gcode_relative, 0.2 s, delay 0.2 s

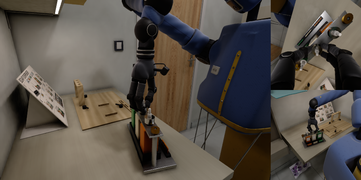R 579 125 173, 1 -1 -100, 73 68 0, 27, tips 0 -24 177, 15 25 179, -15 26 178. Base. Camera 701 615 401, -17 -93 -31, -98 18 0

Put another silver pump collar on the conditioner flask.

G91 G1 X0.9 Y-0.9 Z0.8 A0.0 B0.0 C20.7 S35.0
M100 (thumb) 0.0 -1.4 0.0
M100 (middle) 0.0 1.0 0.0
